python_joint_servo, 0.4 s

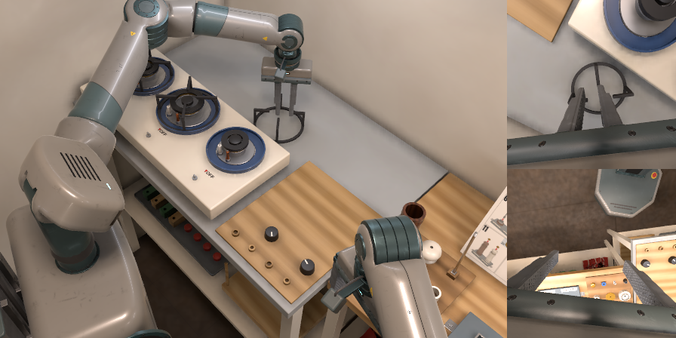R joints 125 54 -92 124 -58 100 -108, 431 -262 274, 0 0 -100, 0 100 0, 128. L joints 112 49 -120 82 -74 80 -95, 670 422 89, 1 0 -100, -84 54 0, 25. Torso joints 646. Base. Camera 108 -522 1135, 28 58 -77, 90 -44 0
right.servo_j([2.177, 0.940, -1.605, 2.157, -1.017, 1.745, -1.881])
right.gripper.move(0.128)
left.servo_j([1.957, 0.863, -2.087, 1.430, -1.297, 1.391, -1.657])
left.gripper.move(0.025)
torso.move(0.646)
base.move(0.000, 0.000, 0.000)

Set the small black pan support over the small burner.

right.servo_j([2.177, 0.939, -1.606, 2.156, -1.018, 1.745, -1.882])
left.servo_j([1.975, 0.904, -2.088, 1.510, -1.311, 1.394, -1.617])
